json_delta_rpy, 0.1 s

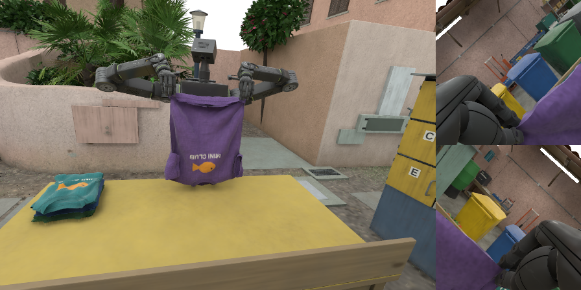R 431 -159 1232, 42 11 -90, 87 23 43, 0, tips 12 33 104, 19 43 106, 2 41 105, -11 38 102, -23 40 92. L 429 145 1232, 42 -12 -90, -87 22 -43, 0, tips 13 -30 105, 19 -42 105, 7 -42 106, -11 -38 102, -23 -40 92. Base. Camera 1341 -164 1329, -92 22 -32, 20 98 7

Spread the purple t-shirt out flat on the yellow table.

{"right": {"position": {"x": -3.3, "y": 0.0, "z": 9.0}, "rotation": {"roll": 0.1, "pitch": -0.3, "yaw": 0.1}}, "left": {"position": {"x": -3.0, "y": 0.5, "z": 9.0}, "rotation": {"roll": -0.2, "pitch": -0.6, "yaw": 0.0}}}
